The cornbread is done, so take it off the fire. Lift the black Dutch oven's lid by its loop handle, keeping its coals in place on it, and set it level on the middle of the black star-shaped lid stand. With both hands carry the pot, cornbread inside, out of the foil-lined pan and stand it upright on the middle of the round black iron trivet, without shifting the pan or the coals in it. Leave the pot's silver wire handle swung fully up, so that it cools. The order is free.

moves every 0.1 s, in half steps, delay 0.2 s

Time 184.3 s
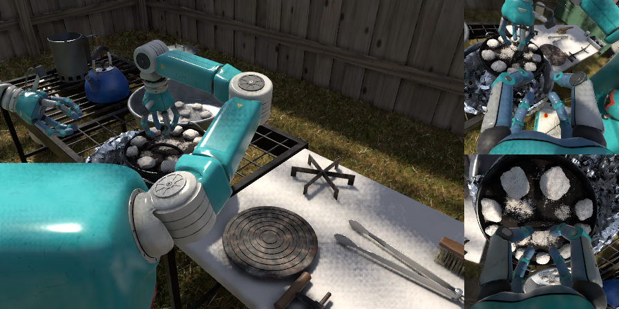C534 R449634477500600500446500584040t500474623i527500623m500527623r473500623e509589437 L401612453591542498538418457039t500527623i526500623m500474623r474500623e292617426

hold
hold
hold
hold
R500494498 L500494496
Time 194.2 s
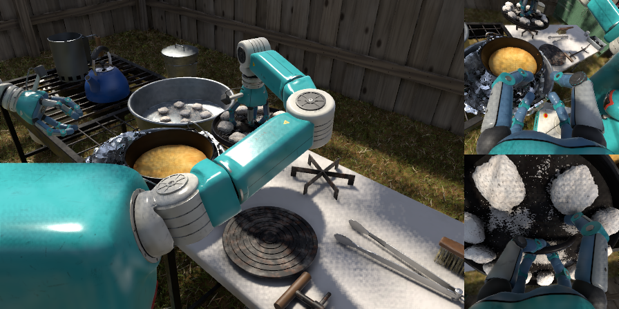C534 R515633485501600502525498597000t500500616i552500623m500508617r491500617e538589415 L402612453590543498538418457039t500527623i526500623m500474623r474500623e292617426

R586488504502528498500
R578496504502524496500
R568504502502518496500
R560510500502514496500
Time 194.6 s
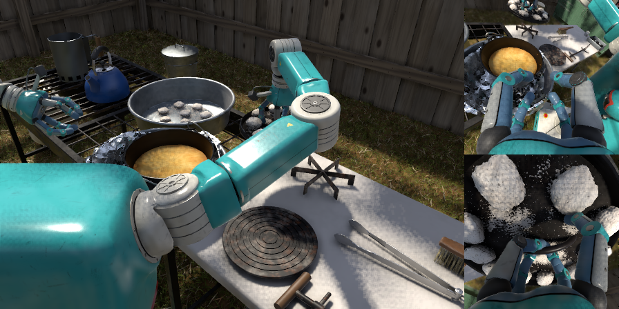C534 R535634487501600503546497589000t500501616i552500623m500508617r491500617e540590413 L402612453590543498538418457039t500527623i526500623m500474623r474500623e292617426

R552522501
R544530501
R540534499502500498500
R540532499
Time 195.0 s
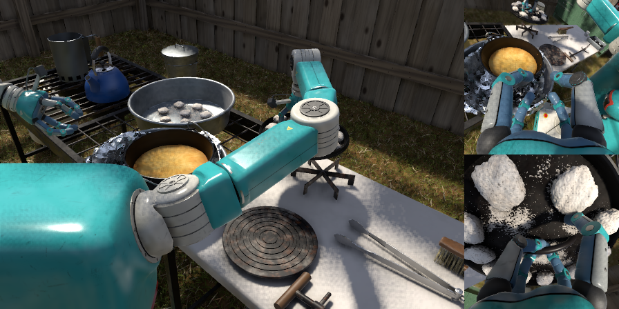C534 R549641488502600504554496584000t500501616i552500623m500508617r491500617e540593413 L402612453590543498538418457039t500527623i526500623m500474623r474500623e292617426

R542532499502500496500
R540532501
R536530499
R530526497
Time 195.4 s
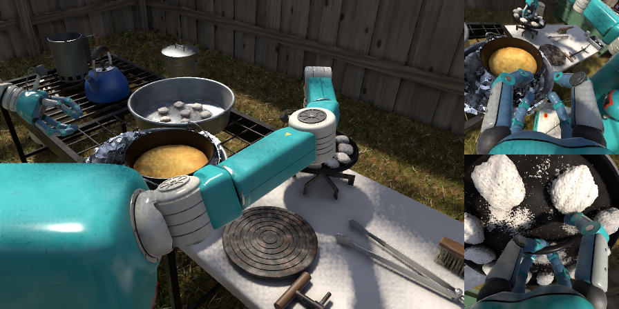C534 R558653489502600505554495584000t500501616i552500623m500508617r491500617e540598415 L402612453590543498538418457039t500527623i526500623m500474623r474500623e292617426

R522520497
R516516498
R508510498
R502506498
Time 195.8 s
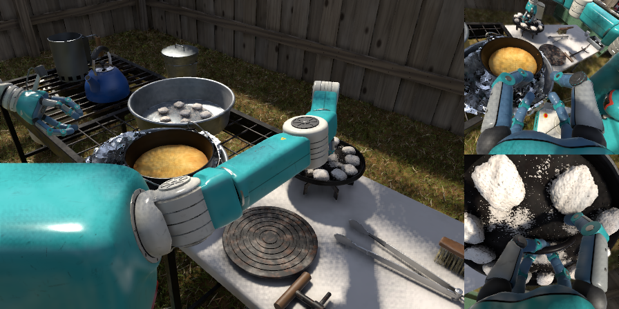C534 R565664490503600505554494584000t500501616i552500623m500508617r491500617e538604418 L402612453590543498538418457039t500527623i526500623m500474623r474500623e292617426

R500502498
R498502498
R498498496
R498494496
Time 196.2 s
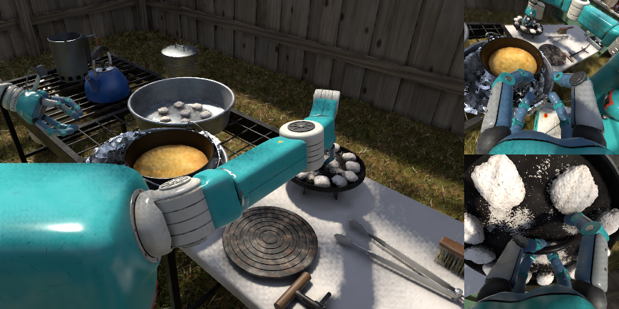C534 R566670490503600505554494584000t500501616i552500623m500508617r491500617e537608420 L402612453590543498538418457039t500527623i526500623m500474623r474500623e292617426

R498488498
R498486498
hold
hold
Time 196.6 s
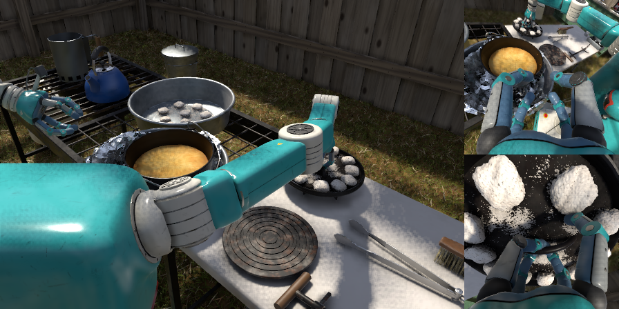C534 R566673490503600505554494584000t500501616i552500623m500508617r491500617e536610420 L402612453590543498538418457039t500527623i526500623m500474623r474500623e292617426

R498484496
R498486496
R498488496498500496500
R498492496
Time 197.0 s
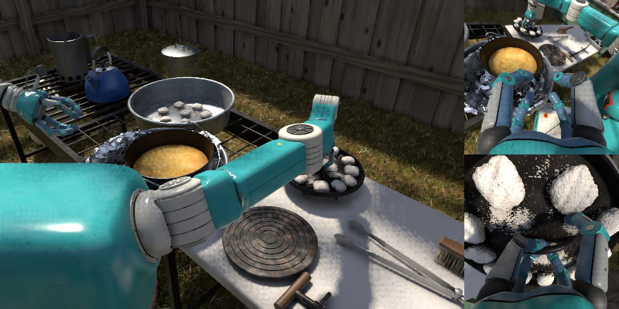C534 R566673490502600506554494584000t500501616i552500622m500508617r491500617e536610420 L402612453590543498538418457039t500527623i526500623m500474623r474500623e292617426

hold
hold
hold
R500504498498498498500t500510491i499500501m500493495r508500495
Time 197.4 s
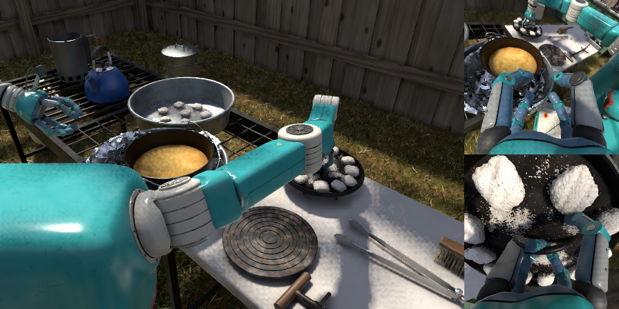C534 R565673490502600506554494584000t500501616i552500622m500508617r491500617e536610420 L401612453590543498538418457039t500527623i526500623m500474623r474500623e292617426

Rt500499500i500500501m500501500r499500500
Rt500496500i502500500m500504501r498500500
Rt500495500i503500500m500505501r497500500
R498504496t500495499i505500500m500506500r496500500
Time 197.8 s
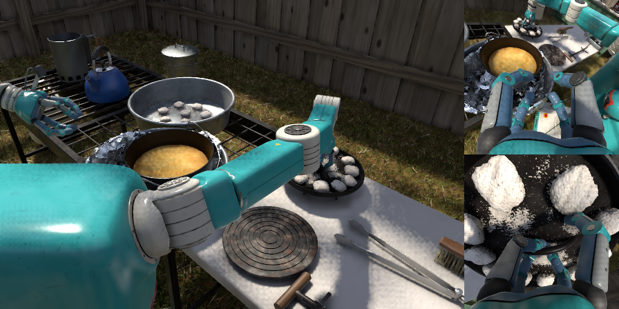C534 R566673490501600507554494584000t500500616i552500622m500509617r490500618e535611421 L401612453591542498538418457039t500527623i526500623m500474623r474500623e292617426

Rt500484503i509500501m500513503r489500503
Rt500474505i512500501m500517504r483500504
R498504498498500498500t500476506i512500501m500516505r484500505
Ri509500500m500511503
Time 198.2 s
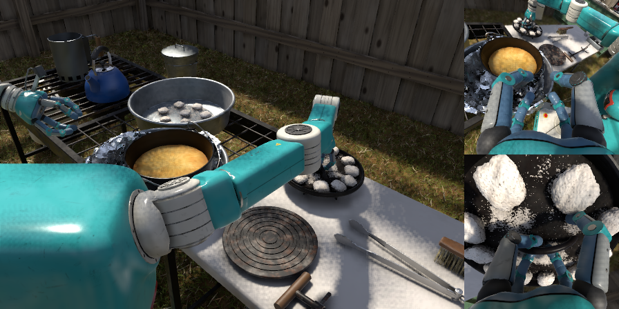C534 R566673490502600506554494584015t500489617i556500622m500517619r483500619e536611420 L401612453591542498538418457039t500527623i526500623m500474623r474500623e292617426

Rt500493503i506500500m500506502r494500502
R498506498t500494502i491500500m500504501r495500501
Ri487500500
Rm500501500
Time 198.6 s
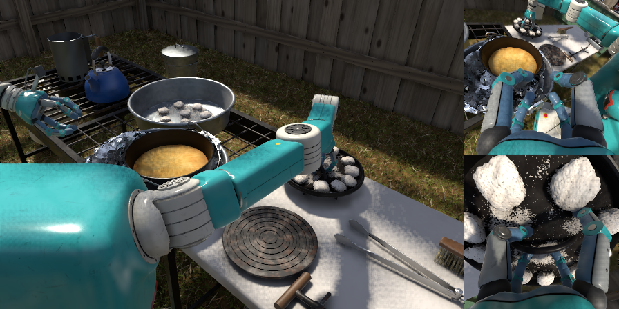C534 R566673490503600506554494584044t500473621i567500623m500531623r471500623e535611421 L401612453591542498538418457039t500527623i526500623m500474623r474500623e292617426

Rt500496502i487500500
Ri487500500r499500500
Ri487500501
Ri487500500
